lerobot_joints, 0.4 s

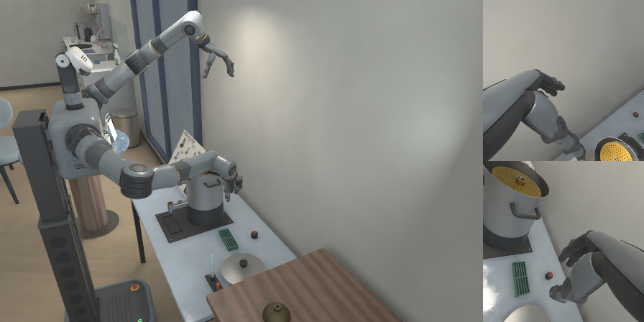R joints 47 78 -55 103 95 -45 -18, 600 -271 324, 0 1 -100, 67 74 0, 47, tips 17 15 124, 26 79 125, 6 79 125, -13 40 67. L joints 122 32 -67 40 -98 93 -146, 632 -24 780, 0 0 -100, -100 0 0, 96, tips 17 13 122, 29 -106 123, 6 -107 125, -18 -107 121. Torso joints 784. Base. Camera 174 -1391 1115, 34 82 -46, 93 -38 2
{"right_j1.pos": 47.1, "right_j2.pos": 77.5, "right_j3.pos": -55.1, "right_j4.pos": 102.9, "right_j5.pos": 95.4, "right_j6.pos": -44.6, "right_j7.pos": -18.4, "right_grip.pos": 49, "right_thumb_x.pos": 16.5, "right_thumb_y.pos": 15.1, "right_thumb_z.pos": 123.9, "right_index_x.pos": 26.4, "right_index_y.pos": 78.8, "right_index_z.pos": 125.2, "right_middle_x.pos": 5.6, "right_middle_y.pos": 79.0, "right_middle_z.pos": 124.8, "right_ring_x.pos": -13.1, "right_ring_y.pos": 39.9, "right_ring_z.pos": 66.5, "left_j1.pos": 121.6, "left_j2.pos": 31.9, "left_j3.pos": -66.7, "left_j4.pos": 40.1, "left_j5.pos": -98.2, "left_j6.pos": 93.2, "left_j7.pos": -145.7, "left_grip.pos": 100, "left_thumb_x.pos": 16.8, "left_thumb_y.pos": 12.7, "left_thumb_z.pos": 121.9, "left_index_x.pos": 29.1, "left_index_y.pos": -106.0, "left_index_z.pos": 123.5, "left_middle_x.pos": 5.6, "left_middle_y.pos": -106.9, "left_middle_z.pos": 124.6, "left_ring_x.pos": -18.0, "left_ring_y.pos": -107.0, "left_ring_z.pos": 121.0, "t1.pos": 783.6, "forward.pos": 0.0, "left.pos": 0.0, "turn_left.pos": 0.0}

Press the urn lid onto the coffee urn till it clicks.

{"right_j1.pos": 41.7, "right_j2.pos": 78.9, "right_j3.pos": -59.0, "right_j4.pos": 99.3, "right_j5.pos": 83.8, "right_j6.pos": -34.4, "right_j7.pos": -1.9, "right_grip.pos": 50, "right_thumb_x.pos": 16.6, "right_thumb_y.pos": 14.9, "right_thumb_z.pos": 123.9, "right_index_x.pos": 26.1, "right_index_y.pos": 79.1, "right_index_z.pos": 125.2, "right_middle_x.pos": 5.6, "right_middle_y.pos": 79.1, "right_middle_z.pos": 124.8, "right_ring_x.pos": -13.3, "right_ring_y.pos": 40.3, "right_ring_z.pos": 66.1, "left_j1.pos": 121.5, "left_j2.pos": 31.9, "left_j3.pos": -66.7, "left_j4.pos": 40.2, "left_j5.pos": -98.2, "left_j6.pos": 93.1, "left_j7.pos": -145.6, "left_grip.pos": 100, "left_thumb_x.pos": 16.8, "left_thumb_y.pos": 12.6, "left_thumb_z.pos": 122.0, "left_index_x.pos": 29.1, "left_index_y.pos": -106.0, "left_index_z.pos": 123.5, "left_middle_x.pos": 5.6, "left_middle_y.pos": -106.9, "left_middle_z.pos": 124.6, "left_ring_x.pos": -18.0, "left_ring_y.pos": -107.0, "left_ring_z.pos": 121.0, "t1.pos": 784.1, "forward.pos": 0.2, "left.pos": 0.0, "turn_left.pos": 0.0}
